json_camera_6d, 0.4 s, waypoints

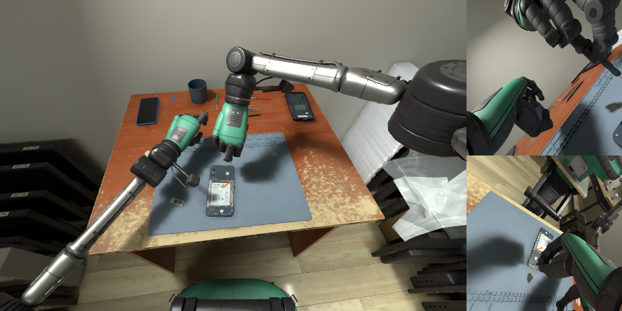R 2 -9 527, -10 51 85, -16 84 -52, 0, tips 12 38 124, 21 48 122, 4 55 123, -9 33 67, -19 34 62. L -94 -85 609, 26 -20 94, -38 88 29, 10, tips 17 -29 107, 18 -65 108, 6 -43 74, -10 -40 66, -21 -40 60. Base. Head 0 44. Camera 1259, 0 -60 -80
{"right": {"position": [0.002, -0.009, 0.527], "rotation": [0.982, 0.188, 0.000, -0.160, 0.840, -0.519], "gripper": 0.000, "thumb": [0.012, 0.038, 0.124], "index": [0.021, 0.048, 0.122], "middle": [0.004, 0.055, 0.123], "ring": [-0.009, 0.033, 0.067], "little": [-0.019, 0.034, 0.062]}, "left": {"position": [-0.094, -0.085, 0.609], "rotation": [0.886, 0.439, -0.152, -0.384, 0.876, 0.291], "gripper": 0.010, "thumb": [0.017, -0.029, 0.107], "index": [0.018, -0.065, 0.108], "middle": [0.006, -0.043, 0.074], "ring": [-0.010, -0.040, 0.066], "little": [-0.021, -0.040, 0.060]}, "base": [0.000, 0.000, 0.000], "head": [0.003, 0.766]}

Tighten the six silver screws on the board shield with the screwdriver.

{"right": {"position": [0.002, -0.008, 0.528], "rotation": [0.972, 0.233, -0.035, -0.218, 0.831, -0.512], "gripper": 0.000, "thumb": [0.011, 0.046, 0.122], "index": [0.020, 0.047, 0.122], "middle": [0.005, 0.049, 0.120], "ring": [-0.009, 0.033, 0.067], "little": [-0.018, 0.034, 0.063]}, "left": {"position": [-0.094, -0.086, 0.609], "rotation": [0.886, 0.439, -0.152, -0.384, 0.876, 0.291], "gripper": 0.010, "thumb": [0.017, -0.028, 0.107], "index": [0.018, -0.065, 0.108], "middle": [0.006, -0.043, 0.074], "ring": [-0.010, -0.040, 0.065], "little": [-0.021, -0.040, 0.060]}, "base": [0.000, 0.000, 0.000], "head": [0.004, 0.766]}
